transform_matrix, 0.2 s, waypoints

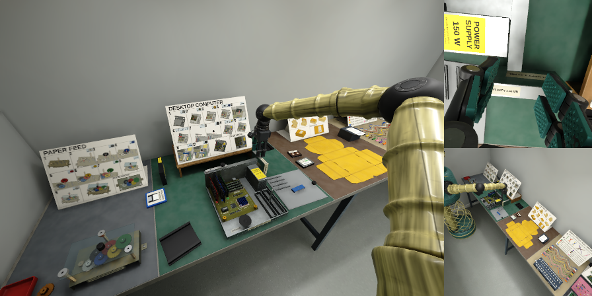R 847 -352 172, 0 1 -100, 100 1 0, 55. Base. Head -10 35. Camera 137 -16 726, 81 -14 -57, -17 -98 0
matrix: -0.014 1.000 -0.002 0.847 1.000 0.014 0.009 -0.352 0.009 -0.002 -1.000 0.172; gripper: 0.055
base: 0.000 0.000 0.000
head: -0.174 0.612

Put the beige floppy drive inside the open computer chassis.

matrix: 0.312 0.950 -0.002 0.864 0.950 -0.312 0.002 -0.358 0.001 -0.003 -1.000 0.171
base: 0.000 0.000 0.001
head: -0.172 0.611
